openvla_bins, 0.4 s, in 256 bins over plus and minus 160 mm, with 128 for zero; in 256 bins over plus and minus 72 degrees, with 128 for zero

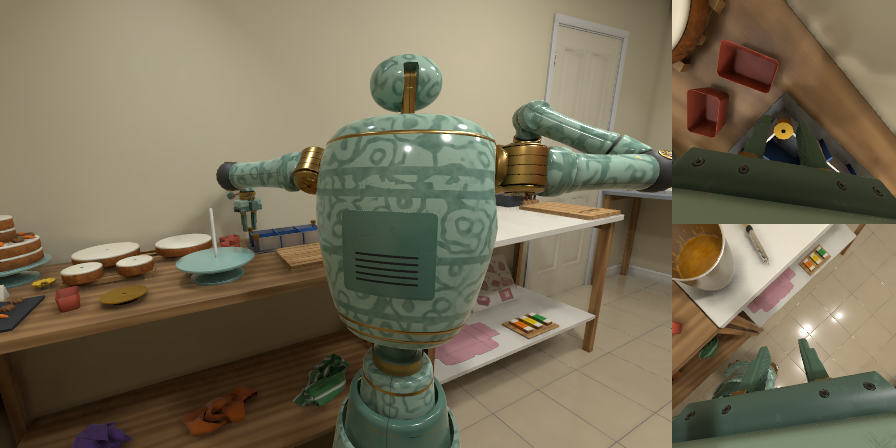R 562 -123 967, 15 80 58, 99 -9 -13, 40. L -364 16 1319, 2 98 21, 57 -18 80, 36. Base. Camera 1222, -3 -97 -22

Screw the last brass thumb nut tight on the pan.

128 128 128 128 128 128 94 128 128 127 127 42 109 83 128 128 128
